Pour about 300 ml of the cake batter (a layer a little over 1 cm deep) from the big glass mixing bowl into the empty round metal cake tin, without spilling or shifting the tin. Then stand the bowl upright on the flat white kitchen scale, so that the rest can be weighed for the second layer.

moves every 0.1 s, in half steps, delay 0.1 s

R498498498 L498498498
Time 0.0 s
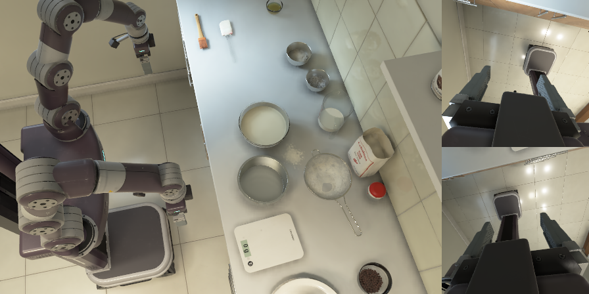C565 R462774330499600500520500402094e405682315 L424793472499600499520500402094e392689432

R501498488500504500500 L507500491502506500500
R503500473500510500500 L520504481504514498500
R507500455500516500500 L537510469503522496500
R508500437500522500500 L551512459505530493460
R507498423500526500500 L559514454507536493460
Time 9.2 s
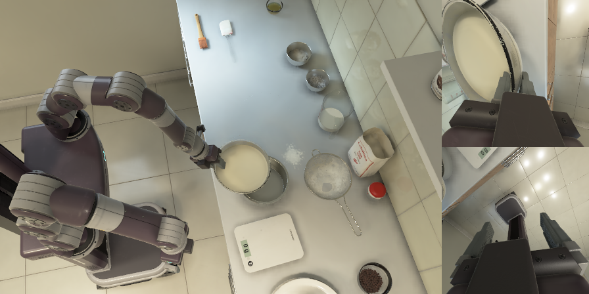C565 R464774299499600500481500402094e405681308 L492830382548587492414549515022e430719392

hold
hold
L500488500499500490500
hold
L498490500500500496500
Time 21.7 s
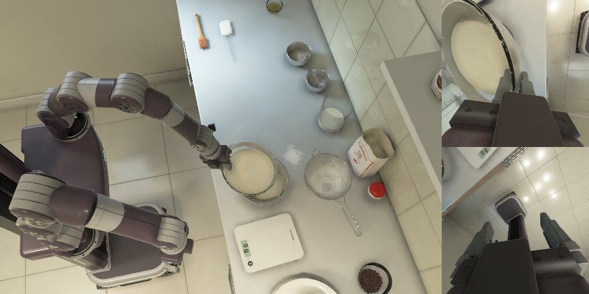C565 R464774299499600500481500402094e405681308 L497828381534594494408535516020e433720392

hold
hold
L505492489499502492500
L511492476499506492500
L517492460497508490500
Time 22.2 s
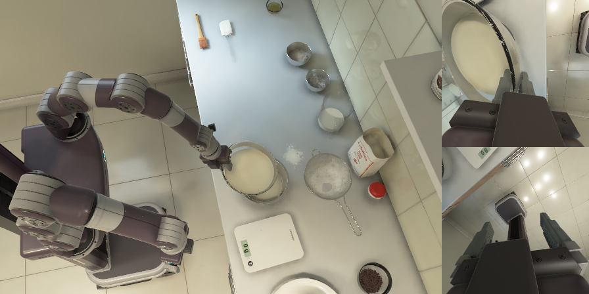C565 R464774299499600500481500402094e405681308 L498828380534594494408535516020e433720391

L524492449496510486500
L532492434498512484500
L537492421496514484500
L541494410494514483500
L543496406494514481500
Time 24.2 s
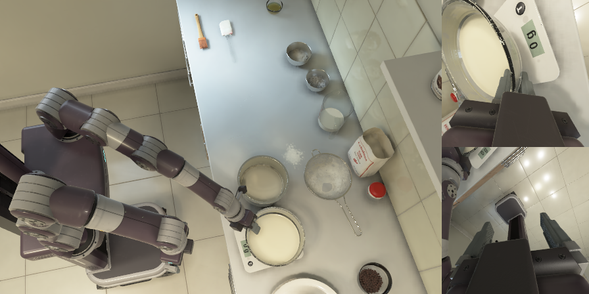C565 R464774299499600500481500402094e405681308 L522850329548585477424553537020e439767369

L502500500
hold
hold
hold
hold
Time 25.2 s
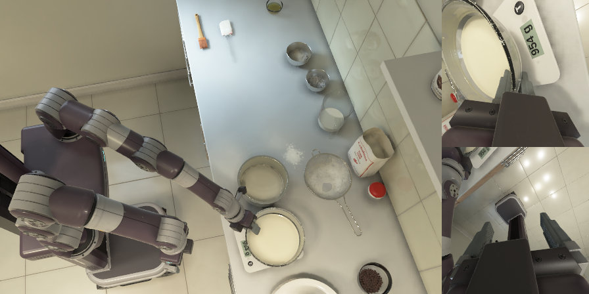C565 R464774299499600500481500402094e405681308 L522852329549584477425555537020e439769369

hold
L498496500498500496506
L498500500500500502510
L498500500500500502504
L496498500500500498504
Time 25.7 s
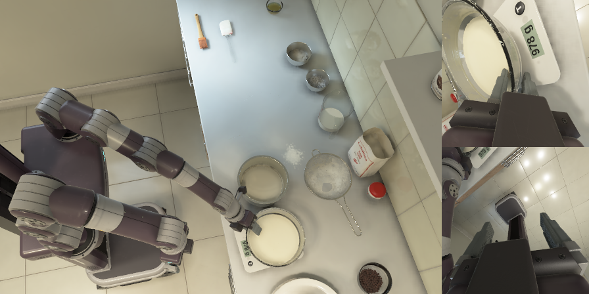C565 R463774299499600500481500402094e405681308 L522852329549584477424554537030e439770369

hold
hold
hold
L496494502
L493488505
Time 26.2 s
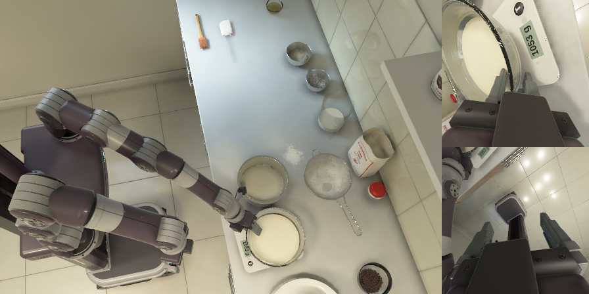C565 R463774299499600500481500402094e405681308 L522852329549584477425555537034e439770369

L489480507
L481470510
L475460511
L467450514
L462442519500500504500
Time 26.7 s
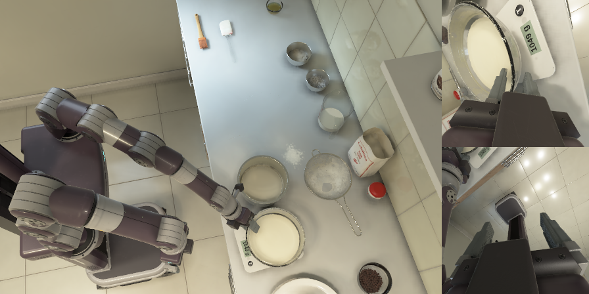C565 R464774299499600500481500402094e405681308 L519846330550583476425555537034e439758369

L456432521503500508500
L452430522506500513540
L452430522508500517540
L456436521508500517540
L464448519508500515525
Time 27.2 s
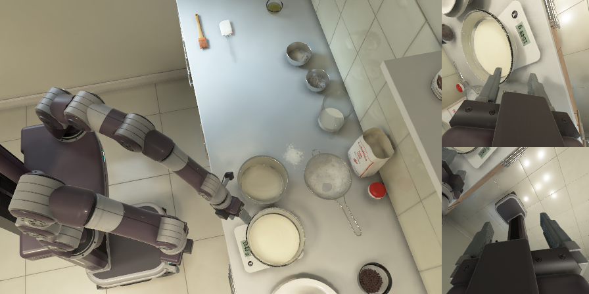C565 R463774299499600500481500402094e405681308 L508829335544587479421548538069e434735371

L471462514508500513500
L485478508
hold
L496498502500500502500
hold
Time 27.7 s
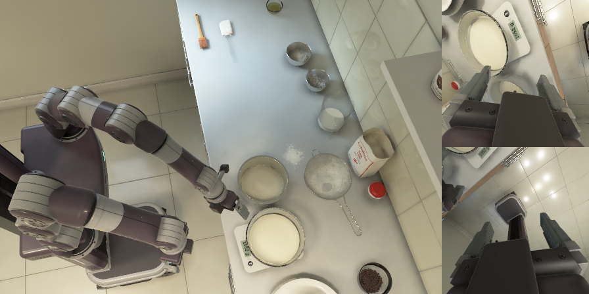C565 R463774299499600500481500402094e405681308 L503821338536592483418540540094e432726372

hold
hold
hold
hold
L496498502
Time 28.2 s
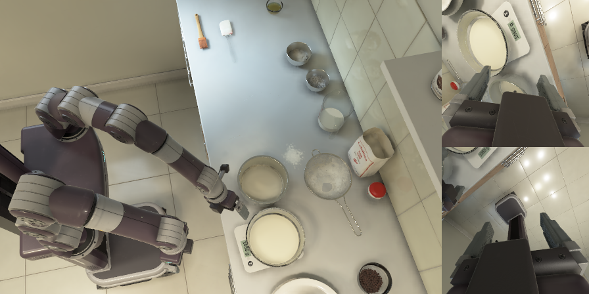C565 R463774299499600500481500402094e405681308 L502821338536592483417539540094e432726372

hold
hold
hold
hold
hold
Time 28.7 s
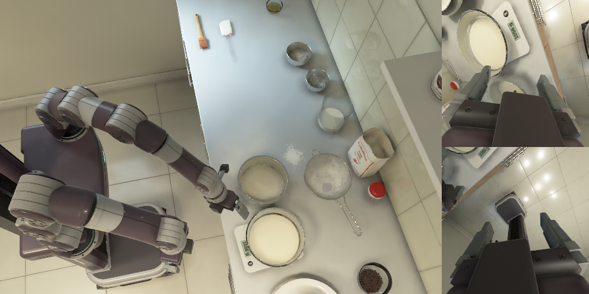C565 R463774299499600500481500402094e405681308 L502821338536592483417539540094e432726372

hold
hold
hold
hold
hold
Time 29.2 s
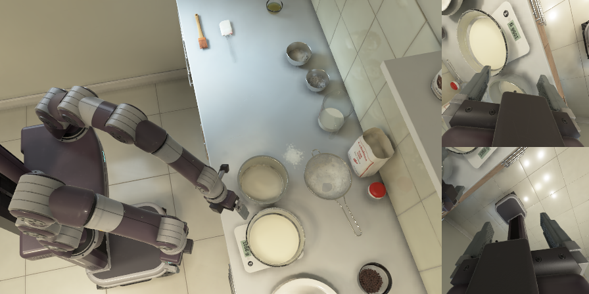C565 R463774299499600500481500402094e405681308 L502821338536592483417539540094e432726372

hold
hold
hold
hold
hold
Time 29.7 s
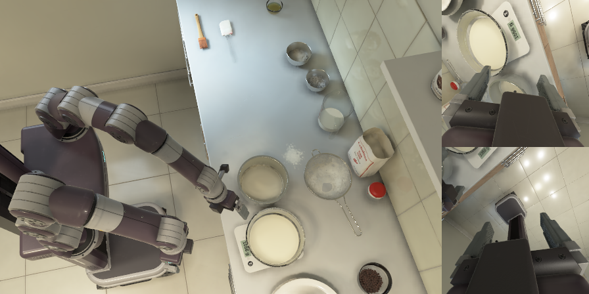C565 R463774299499600500481500402094e405681308 L502821338536592483417539540094e432726372

done
